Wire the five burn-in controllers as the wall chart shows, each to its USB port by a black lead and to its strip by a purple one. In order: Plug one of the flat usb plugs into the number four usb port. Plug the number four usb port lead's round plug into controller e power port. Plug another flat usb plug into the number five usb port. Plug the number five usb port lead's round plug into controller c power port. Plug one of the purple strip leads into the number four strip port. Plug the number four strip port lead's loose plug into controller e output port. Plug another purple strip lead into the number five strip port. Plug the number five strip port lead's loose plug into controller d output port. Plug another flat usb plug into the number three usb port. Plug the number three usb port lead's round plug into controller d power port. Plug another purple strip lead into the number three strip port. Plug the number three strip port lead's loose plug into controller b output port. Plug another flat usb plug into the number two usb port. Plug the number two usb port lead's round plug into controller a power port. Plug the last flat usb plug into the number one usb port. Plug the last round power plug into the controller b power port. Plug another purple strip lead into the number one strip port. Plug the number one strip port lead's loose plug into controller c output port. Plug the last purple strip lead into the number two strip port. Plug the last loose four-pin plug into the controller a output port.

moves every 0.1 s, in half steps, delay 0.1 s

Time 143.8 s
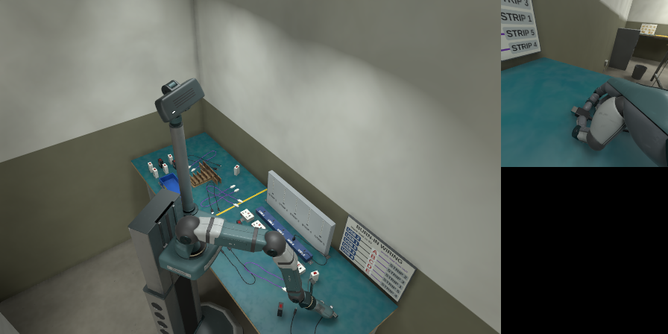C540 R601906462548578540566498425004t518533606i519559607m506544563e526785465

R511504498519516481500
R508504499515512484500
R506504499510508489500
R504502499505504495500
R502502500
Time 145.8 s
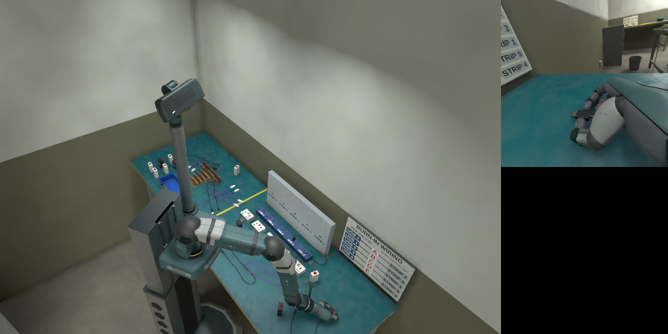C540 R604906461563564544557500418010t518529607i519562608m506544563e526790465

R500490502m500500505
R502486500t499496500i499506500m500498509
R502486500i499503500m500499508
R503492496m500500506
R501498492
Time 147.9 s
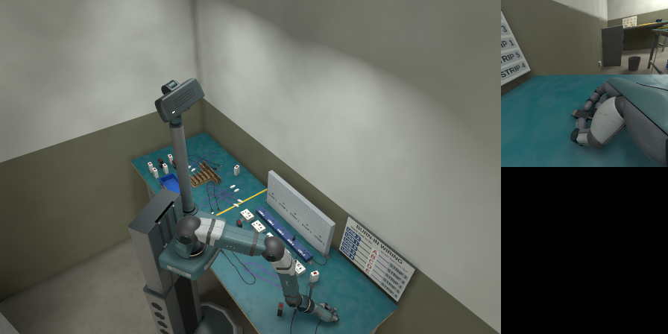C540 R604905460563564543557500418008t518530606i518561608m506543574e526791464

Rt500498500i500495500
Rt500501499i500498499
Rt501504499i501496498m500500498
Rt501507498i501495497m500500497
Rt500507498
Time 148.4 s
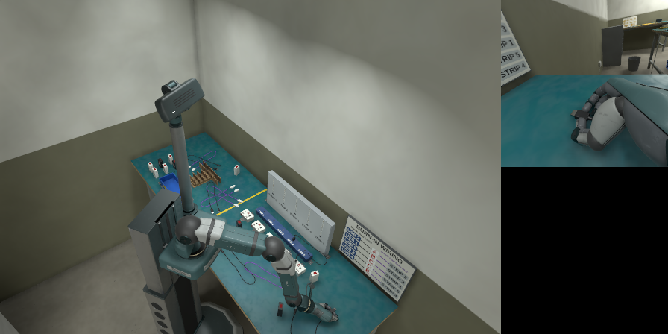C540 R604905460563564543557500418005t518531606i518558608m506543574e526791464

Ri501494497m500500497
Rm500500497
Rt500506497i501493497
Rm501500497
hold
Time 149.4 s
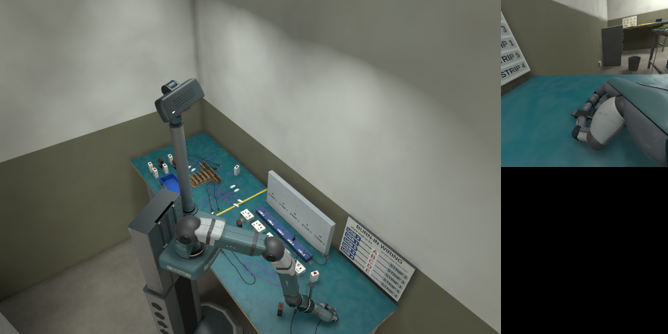C540 R604905460563564543557500418004t518532607i518559609m506544566e526790464

R500496502
Rt500504498i501494497m500501498
Rt500503499i501495498
Rm500500501
Rt500504498i501494497m500499503
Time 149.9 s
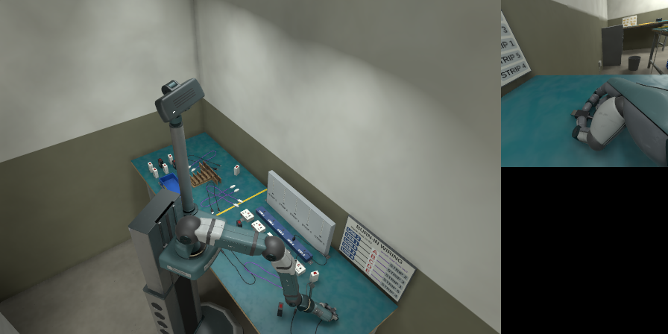C540 R604905460563564543557500418005t518532607i518559609m506545564e526790464

R500492500t501508496i502490495
R500484500t501513494i503486492m500500501
R500478500t501514493i503486491m500501499
R500476500i503485491m500501498
R500478500m500500498
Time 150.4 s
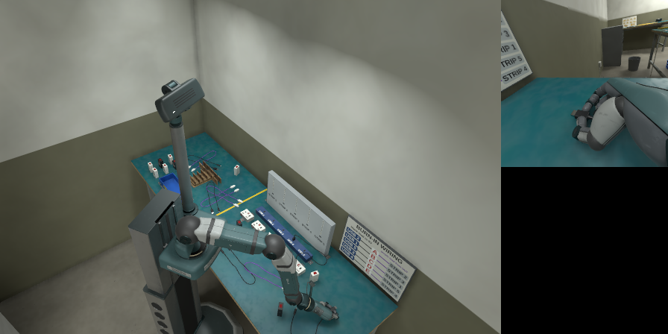C540 R604902460563564543557500418004t518533607i518559609m506545565e526787464

R500482500m500500498
hold
R500496500
hold
hold
R500488500
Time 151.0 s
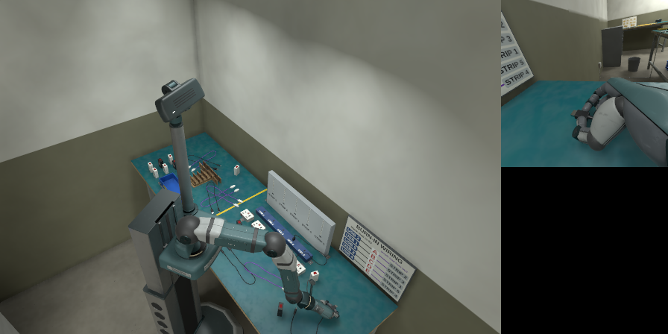C540 R604898460563564543557500418005t518532607i518559609m506545563e526783464

R500474500
R500452500
R500432500
R498414500
R492404497t502517491i504483489
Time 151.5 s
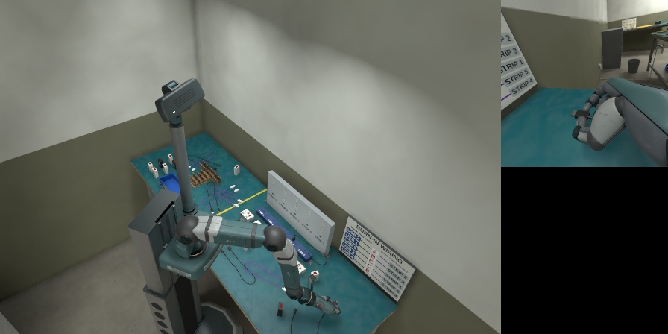C540 R604884460563564543556500417005t518532607i518559609m506545563e526769464

R484402489500502502500t502520489i504481487
R473404481501504504500t503522486i505478484
R462410475501506504500t503525484i506476482
R452414470501508506500t504527482i506474480
R445416467501508506500t503528480i506473478
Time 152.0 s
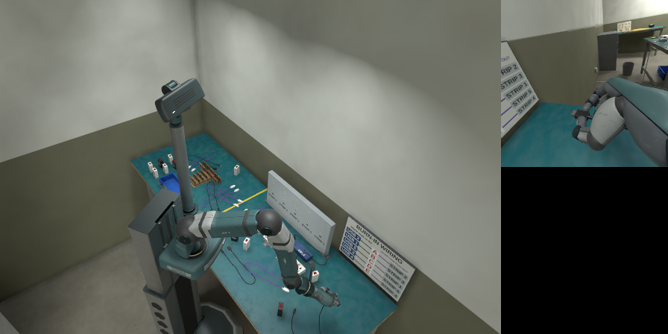C540 R595860454563566541553502415004t518533607i518559609m506545563e518744462

R442416468501508506500t504528480
R440416468501508506500
R440418470503508507500
R440418470503510507500
R442416472503508507500
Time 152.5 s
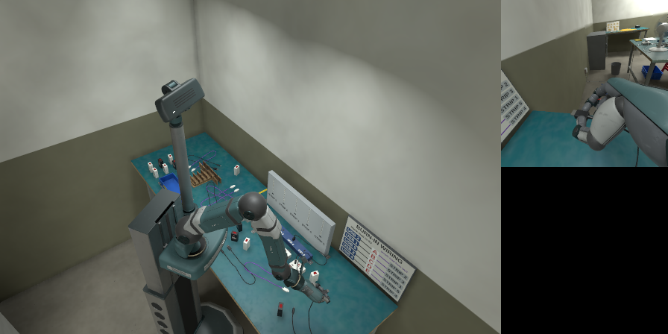C540 R580838446563569536545506411004t518533607i519559610m506545563e501721461

R445414475501508508500
R453410480503506509500
R464406486503506509500
R477400490503504507500
R489396494503502507500
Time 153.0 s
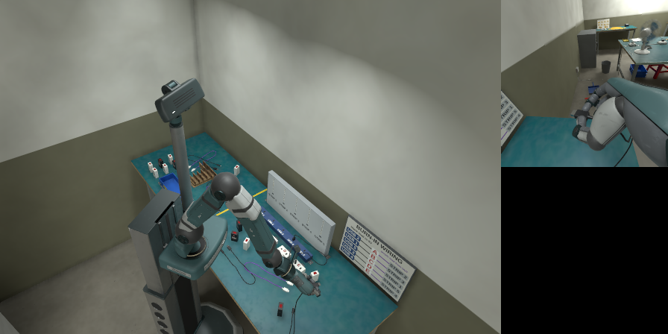C540 R569817441561572534540510409004t518533607i518559610m506545563e482706464

R496394497503500509500
R500392498501498508500
R502392500501498508500
R502390500503500507500t503524483i506476480m500500499
R502392500503500507500t502521487i505478484m500501498
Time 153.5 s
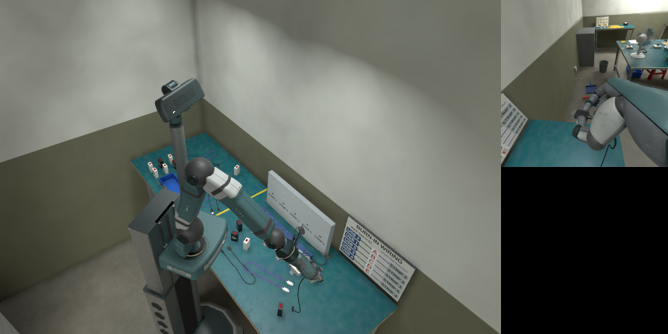C540 R568786441556575536539515409004t519533607i518559609m506545563e456696474

R502396500503500507500t501517490i504482488
R502400500503500507500t501519488i504480486
R502408500t501516490i504483488
R502416500
R502422502500498502500t501514492i503485490m500499501
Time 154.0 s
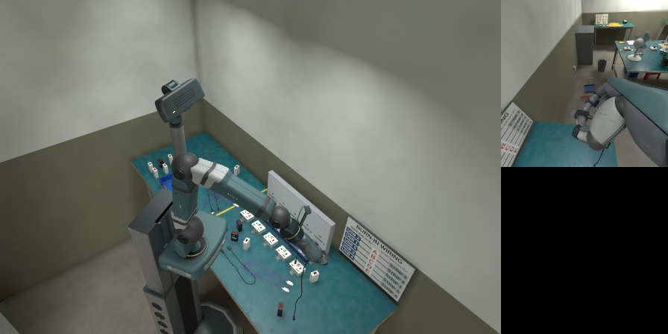C540 R568761440553576537538518409005t519533607i518559609m506546561e447695477

R505430505500498500500
R516440513499496496500
R528452525497492491500
R544468542494488485500
R556480554493486479500
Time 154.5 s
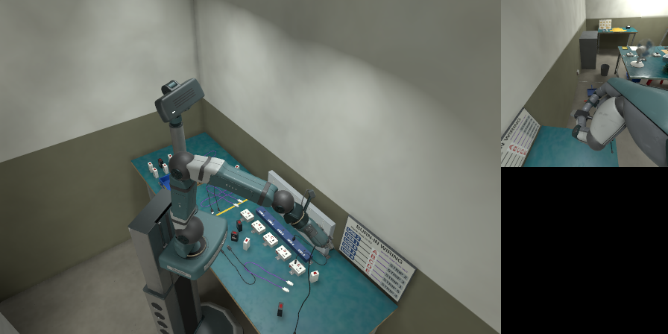C540 R573746445555575538544513411004t519533607i518559609m506545562e446695478

R557490560494486477500t501515491i504484489
R551496557495486479500t501518489i504482487m500500501
R537498545496490485500t502521487i505479485
R523498530500494490500t502523485i506477482
R512500516i505477483
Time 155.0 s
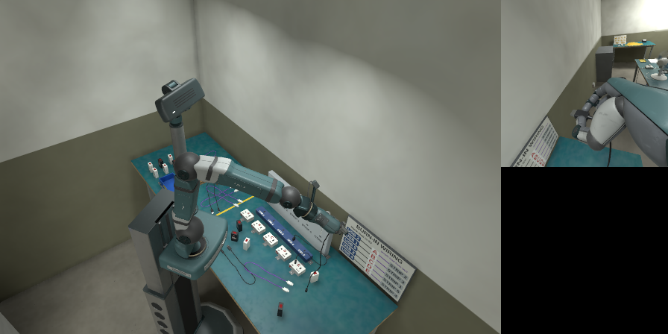C540 R585744457561567541554503416004t519533607i518559609m506545563e450695477

R503500509500498498500t501519488i504480486m500501498
R500500502t500515491i503484489
Rt500514492i503485490m500500499
hold
hold
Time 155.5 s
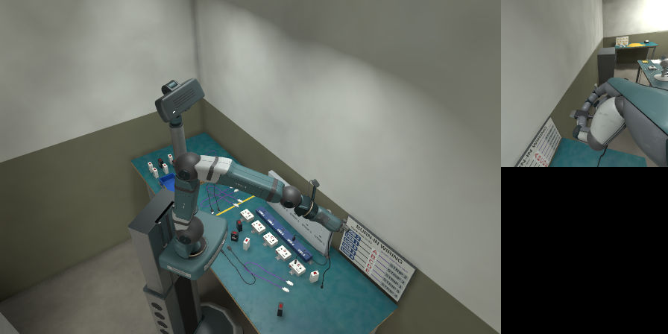C540 R585745458562567541554502416004t518533607i518559609m506545561e450695478

R500500500
B498500499
B493500498
B484500497
B475500496
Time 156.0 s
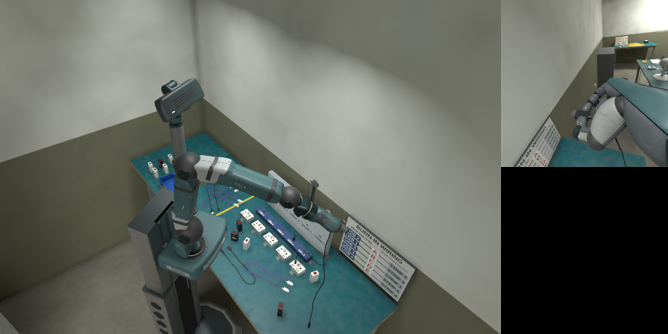C540 R583745458562567541553502415004t518533607i518559609m506545561e448695478

B466500496
B458500495
B451500493
B445500490
B439500488
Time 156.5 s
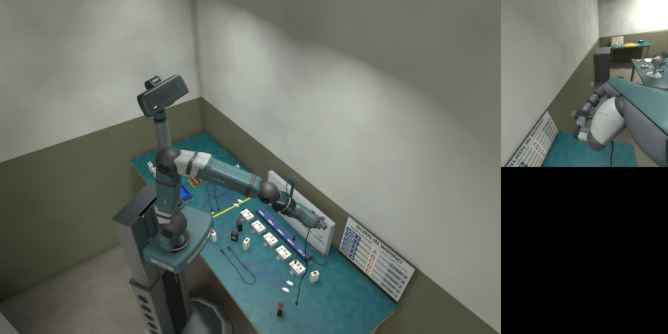C540 R561745463563567539551502414004t518533607i518559609m506545561e427695487

B434501487
B431501486
B429501486
B427501486
B427501486
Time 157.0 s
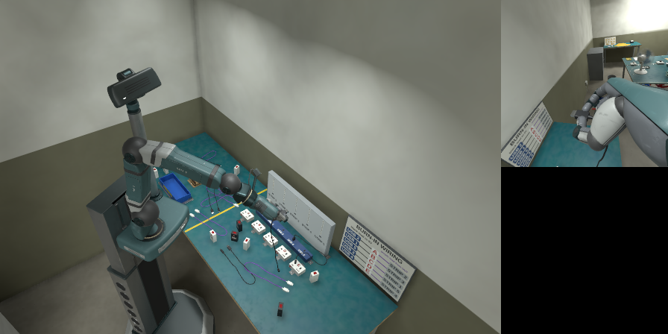C540 R527745472565567536547502412004t518533607i518559609m506545561e394695503

B429501487
B432501487
R502502498500500500500 B436501487
B440501488
B445500490
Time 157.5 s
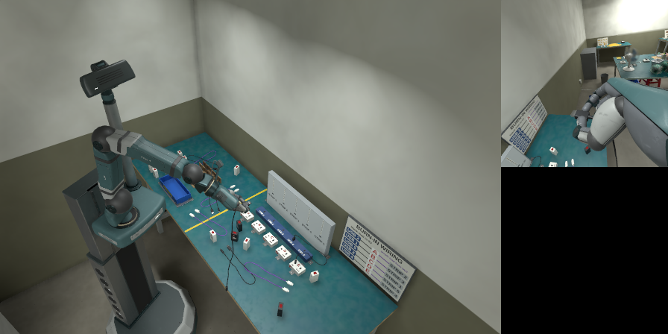C540 R494745482567567533542502409004t518533607i518559609m506545561e363695519

B452500491
B460500492
B468500492
B477500495
B486500497
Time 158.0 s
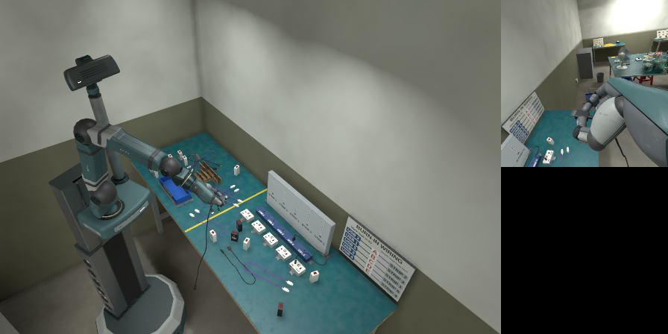C540 R475744488568567531540502408004t518533607i518559609m506545561e346695529

hold
B501500503
B505500510
B507500520
B510500528
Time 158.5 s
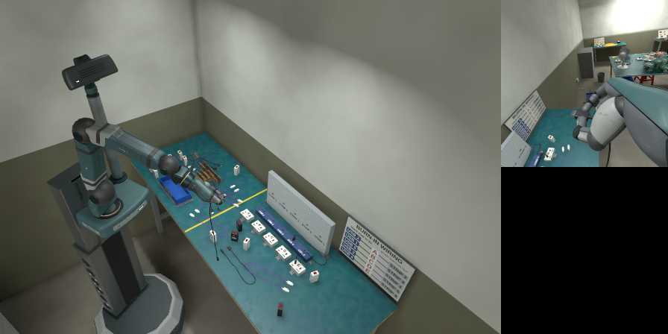C540 R477745492567567533543502410004t518533607i518559609m506545561e346695529

R500500502 B513500536
R502500500 B516501544
B518501551
R502500502t502513493m500500501 B520501557
B522501563
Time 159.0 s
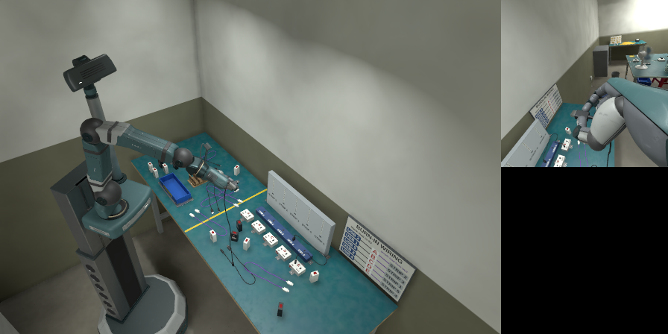C540 R489745512561567542555502417004t518533607i518559609m506545561e353695529

B524502569
R500500500 B526502573
B527502577
B528502579
R500500502 B529502583
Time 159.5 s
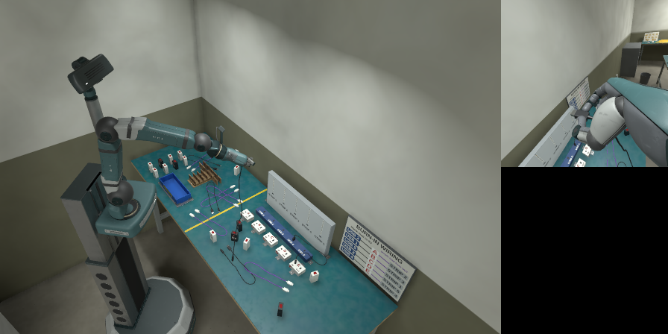C540 R503745551548567557576502434005t518533607i518559609m506545562e366695531

B530502584
B530503586
B530503586
B530503584
B529502581
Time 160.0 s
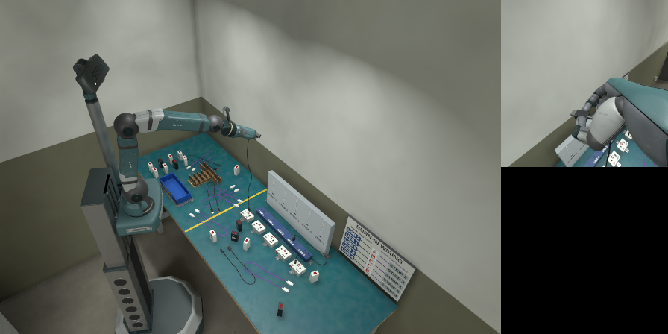C540 R505745600528567569592502461005t518533607i518559609m506545562e382695539

B528502580
B527502578
B526502574
B524502569
B522502563
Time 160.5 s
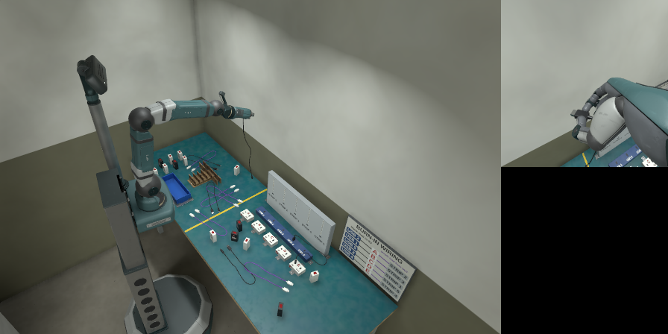C540 R495745643507567574599502489005t518533607i518559609m506545562e393695549

B520502557
B518502550
R500498498 B515501544
B512501536
B510501529
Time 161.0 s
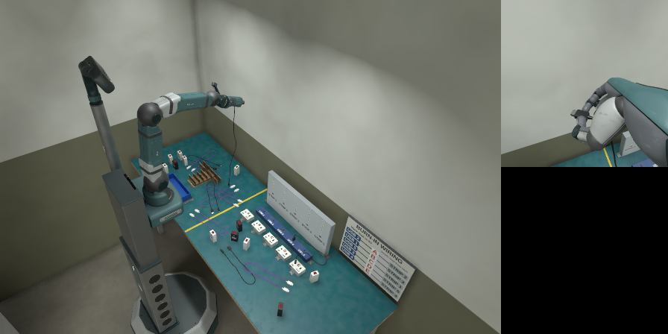C540 R480745670492567574600502509005t519533607i518559609m506545562e400695559

B507501521
R502500500 B504501513
R502500498
hold
hold
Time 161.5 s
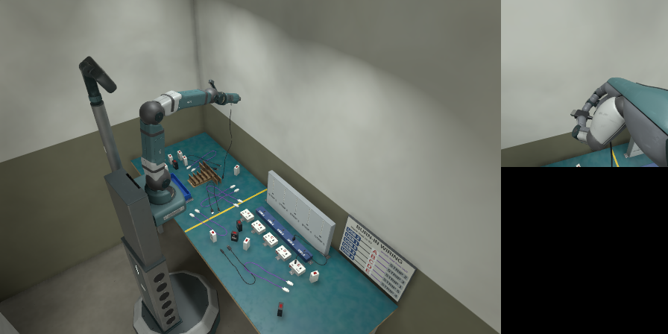C540 R477745675489567574599502512005t519533607i518559609m506545562e401695562

hold
hold
hold
hold
B500500500
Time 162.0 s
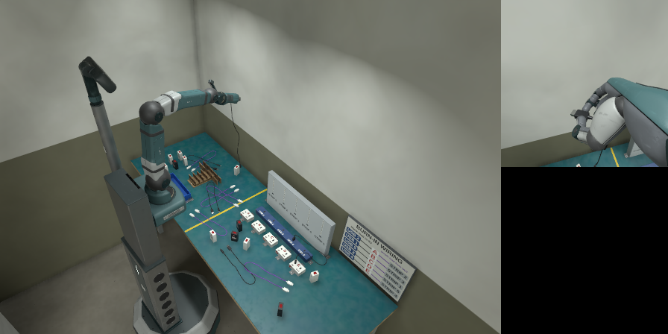C540 R476745675489567574599502513005t519533607i518559609m506545562e401695561

hold
hold
hold
hold
hold
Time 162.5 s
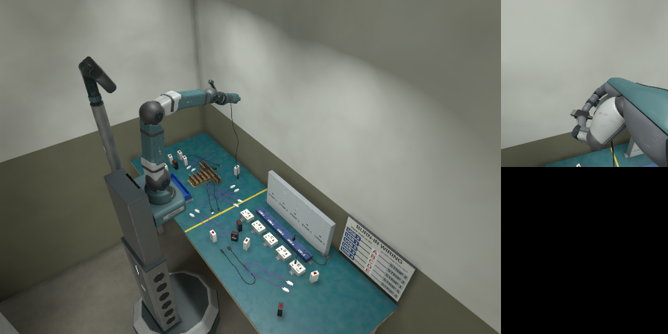C540 R476745675489567574599502513005t519533607i518559609m506545562e401695561

hold
hold
hold
hold
hold
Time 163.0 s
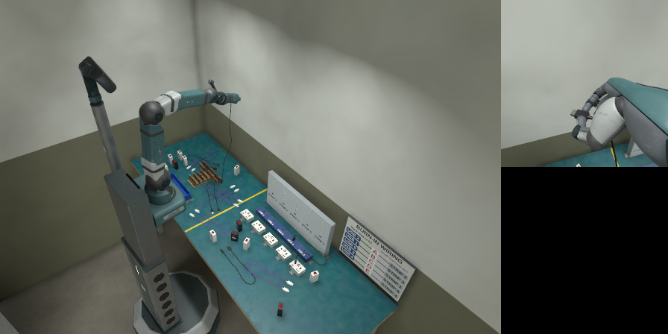C540 R476745675489567574599502513005t519533607i518559609m506545562e401695561

hold
hold
hold
hold
R511500496500502500500
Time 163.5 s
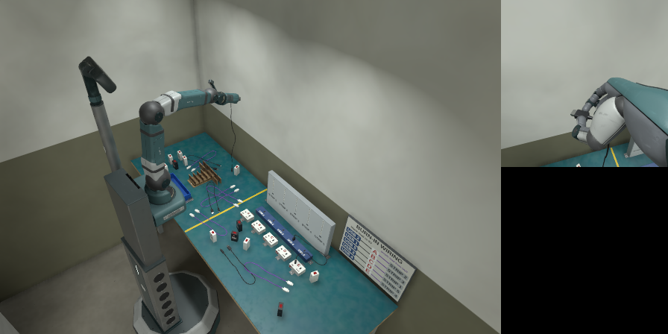C540 R476745675489567574599502513005t519533607i518559609m506545562e401695561

R526500490500506500500
R547500484500510500500
R567502475500512500500
R585502463500516500500
R597502455500520500500t500515492i504484489
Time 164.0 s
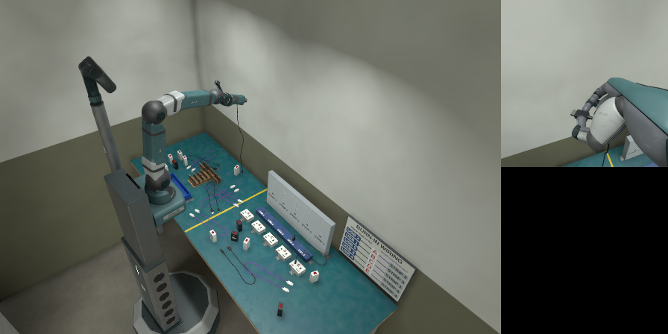C540 R490745670496567574600502503005t519533607i518559609m506545562e404695564

R600502450500520498500
R599502443500520498500t500518490i504481487
R597502439500520500500t501520488i505479484
R596502435498520500500t502523486i505477482
R595502431498520498500t503525484i506475480
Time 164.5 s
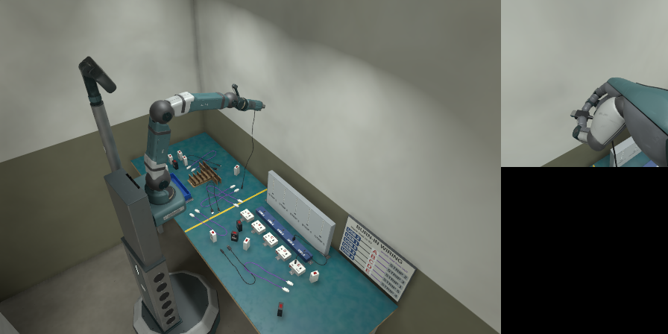C540 R515745656509567573599502486004t517533607i518559609m506545562e412697567

R591502428500520498500t503527481i506473477
R587502425500520500500
R584502421500520500500t504527481
R582502418500520498500
R579502416500518498500
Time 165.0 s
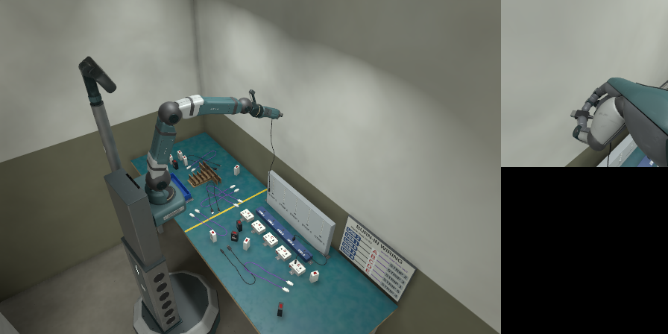C540 R538746637522567571595502469004t518533607i519559609m506545562e420699567

R576502411498518500500
R572502409498518500500
R568502408500518498500
R566502406500518498500
R563502403500518500500
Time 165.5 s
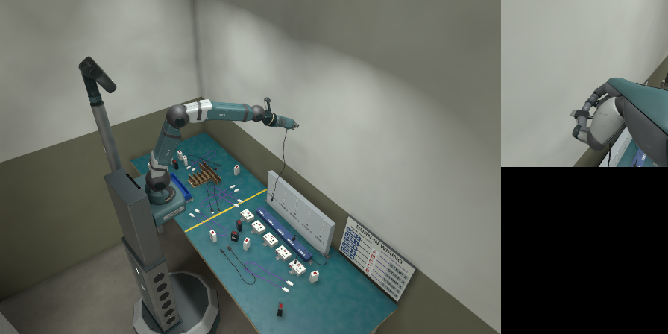C540 R556747614533567566589501454004t518533607i519559609m506545562e428702565

R559502400500518500500t503526482i506474478
R555502400500518500500t502523485i505476481
R551502399500518500500
R548500396498518498500
R546502394498518498500t502521487i505478483
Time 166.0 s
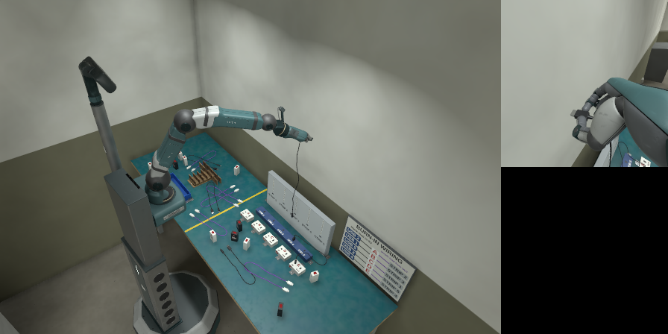C540 R570747589543568560580501440004t518533607i518559609m506545562e436705561

R542502393500518500500t501518489i504480485
R538502393500518500500
R532502390498516500500
R528502389498516500500t501516491i503482488
R526502389500518500500t501513493i503485490
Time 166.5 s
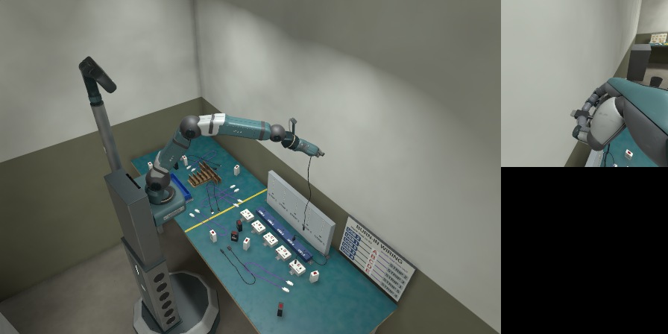C540 R580748561552568552570501429004t518533607i519559609m506545562e443709554

R525500389500518498500
R521502388498516500500
R517502387498516500500
R513502387500516500500
R509502386500516500500
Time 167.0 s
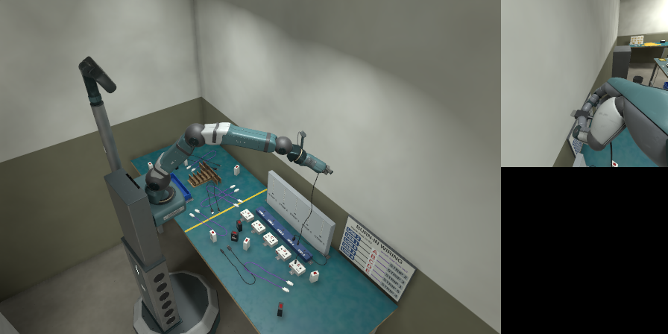C540 R586748532559568544559501419005t518533607i518559609m506545562e448713546

R504502387500516498500
R501502387500516498500
R499500386500516500500
R495502386500516500500
R493502385498516500500
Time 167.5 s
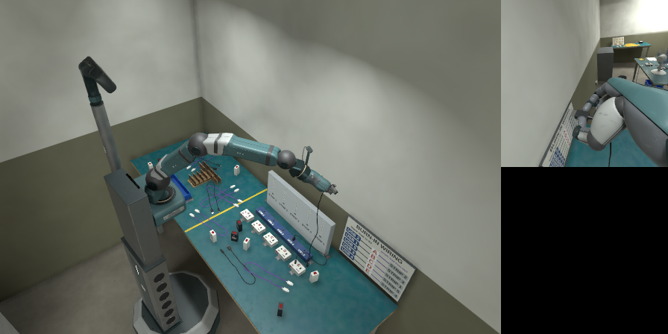C540 R586749503565568535546501411005t518533607i518559609m506545562e452719537

R488500387498516500500t502515492i504484489
R484500388500516500500t501514493i503485490
R482502390500516500500
R478502389498516500500i503485490
R476502389498516500500
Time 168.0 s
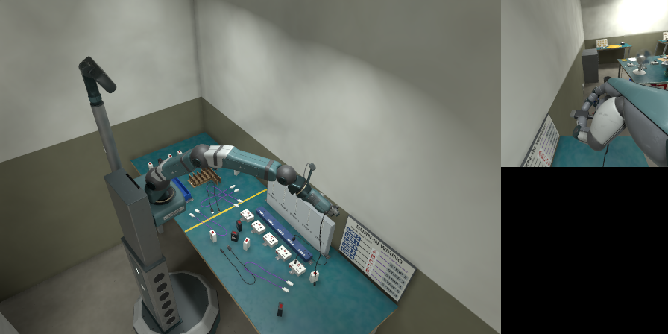C540 R582749474569568525534501406004t517533607i520559609m506545562e455726526

R472500390498516500500
R469502394500516500500
R469504404500514500500
R473508417498512500500
R480514438498508500500
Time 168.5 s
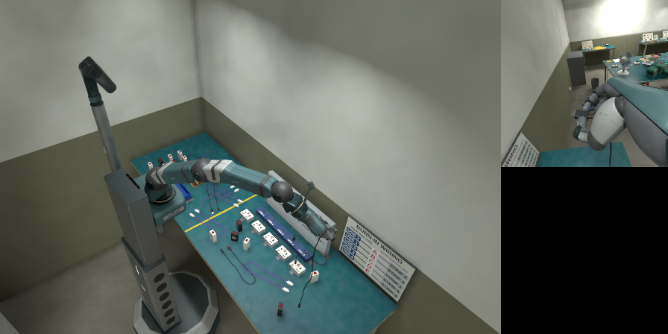C540 R575750448571568516522500402004t517533607i519559609m506545562e456735515

R486518459500506500500
R493522479
R499526492
R502530498
R502538498
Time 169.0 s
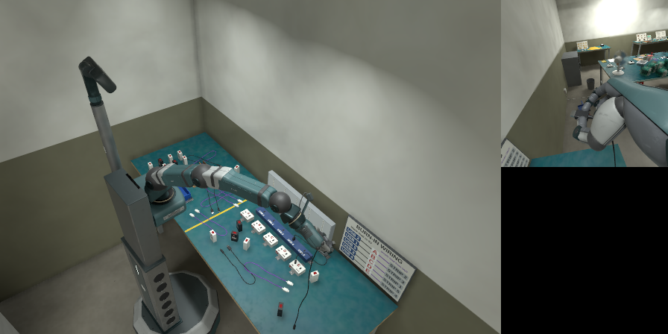C540 R574757442572568514519500402004t517533607i519559609m506545562e456737513

R502552502t503513493
R503568507
R504584515500498500500
R505594521498496500500
R507592532496494501500
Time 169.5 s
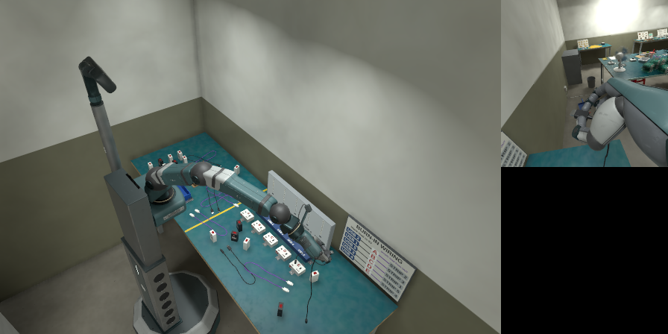C540 R575776445571568515521500402004t518533607i519559609m506545562e456735514

R511582544495490503500
R516564563491484507500t502515492i503484489
R521550579486478510500t502514493i502485490
R524536589482474511500
R524530597480472513500
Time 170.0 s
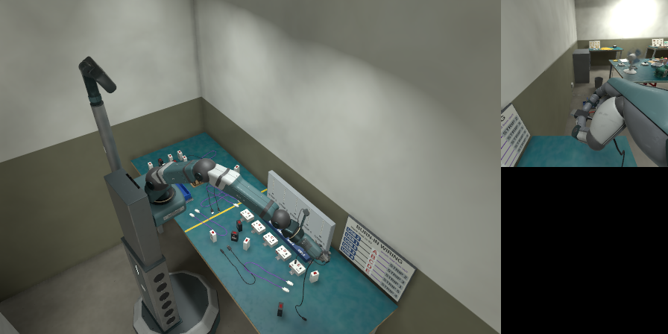C540 R579792462564574519536492407005t519533607i519559609m506545562e458734520

R522526599480470511500
R520526601480470511500
R516526600480470511500
R514528602480470509500
R512528601480472509500
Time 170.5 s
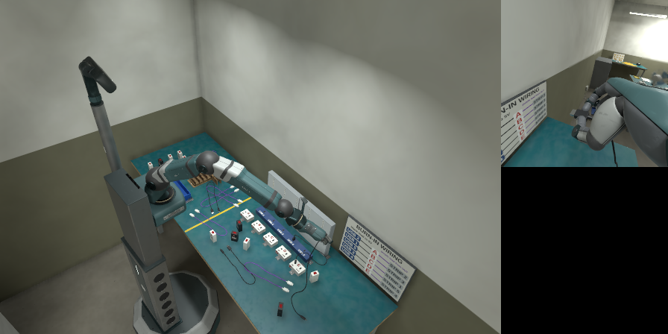C540 R583800488551584519561480423004t519533607i519558609m506545562e461731529

R510528601480470509500
R508526599478470509500
R504526598479470507500
R500528599479472507500
R498528599479470507500
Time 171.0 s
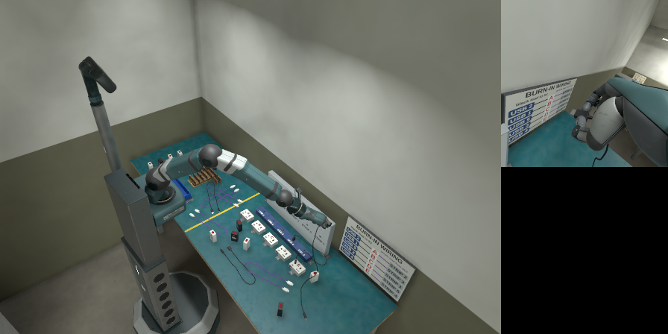C540 R584807513541590514580472446004t519533607i519558609m506545562e462729538

R497530593479472507500
R494532586479472505500
R490534573477472504500
R488534561477474504500
R492522537485484504500
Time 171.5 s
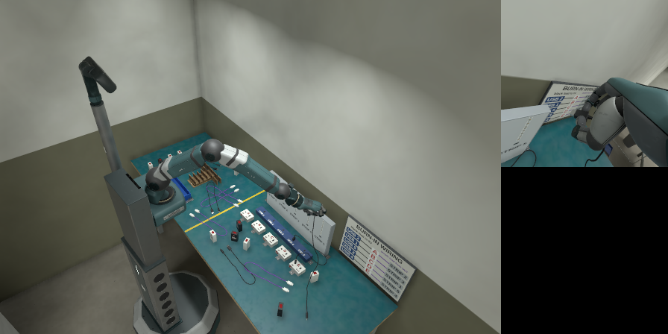C540 R582816532534594504591468475005t519532607i519558609m506545562e464729545

hold
hold
hold
R500500502
hold
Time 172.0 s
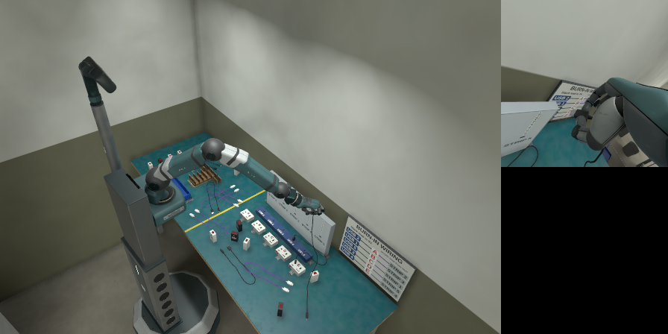C540 R582817534533594503592468478005t519532607i519558609m506545562e464729546

hold
R500500500
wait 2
R493518515490490500500
R487536530477480502500
R482546538473474504500
R482546538473474504500
